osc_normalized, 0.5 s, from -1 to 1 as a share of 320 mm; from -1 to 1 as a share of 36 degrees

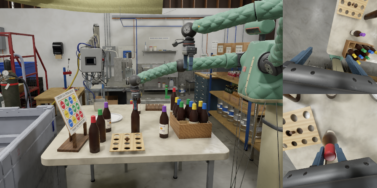R 1029 33 208, 0 -1 -100, 4 -100 1, 33. L 726 419 546, 0 0 -100, 0 -100 0, 110. Base. Camera 1054 1752 667, -4 -98 -20, -100 4 -1

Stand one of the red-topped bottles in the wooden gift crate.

[-0.002, -0.002, 0.099, 0.000, 0.000, 0.000, 1.00, 0.005, -0.001, -0.002, 0.000, 0.000, 0.000, -1.00, 0.000, 0.000, 0.000]
